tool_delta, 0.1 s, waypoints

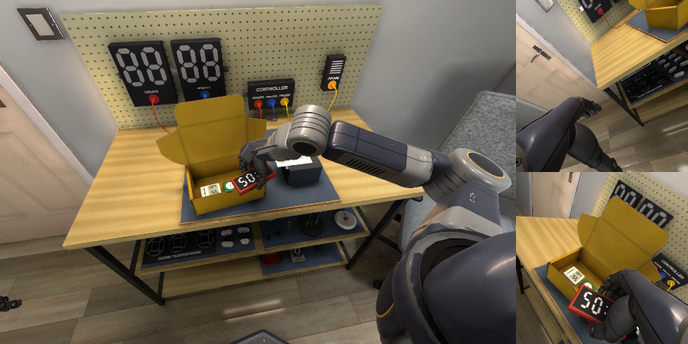R -17 408 383, -14 99 -3, -55 -5 84, 49, tips 15 10 124, 21 74 125, 4 74 125, -13 75 121, -28 88 110. L -447 464 46, 0 100 0, 34 0 -94, 96, tips 15 12 123, 21 -106 124, 4 -106 125, -13 -107 122, -28 -104 102. Base. Head -20 46. Camera 553, 0 72 70, 100 0 0

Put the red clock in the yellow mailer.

R518544514498502512486t501520498i499489498m500493498r500499500l500501500 L500500500501500500500 B500500500 E503501
